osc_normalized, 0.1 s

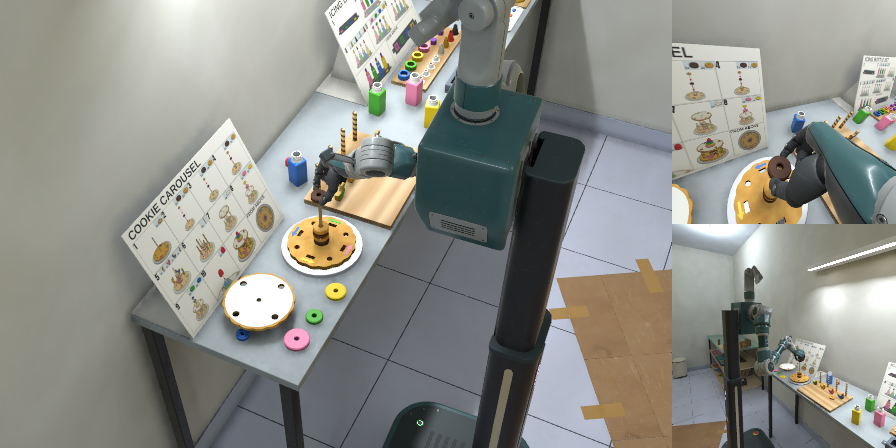R 419 -153 181, 32 28 -91, 67 -75 1, 19, tips 16 23 124, 16 70 125, 6 45 64, -10 43 57, -22 42 51. Base. Camera -202 1114 1530, 29 -63 -72, -92 -40 -2

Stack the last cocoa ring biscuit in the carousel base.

[-0.002, 0.000, -0.012, 0.000, 0.000, 0.000, 0.91, 0.000, 0.000, 0.000, 0.000, 0.000, 0.000, 0.000, 0.000, 0.000, 0.000, 0.000, 0.000, 0.000, 0.000, 0.000, 0.000, 0.000, 0.000]
